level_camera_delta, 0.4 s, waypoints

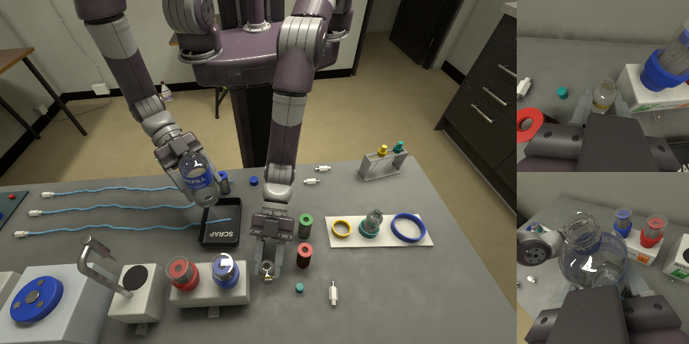R -155 421 330, 54 56 -63, -76 1 -65, 62. L -19 549 185, -17 54 -82, -98 0 20, 33. Base. Camera 596, -5 75 66, 100 7 0

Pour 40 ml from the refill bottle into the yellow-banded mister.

R500500500500500500491 L500497501500500500467 B500500500
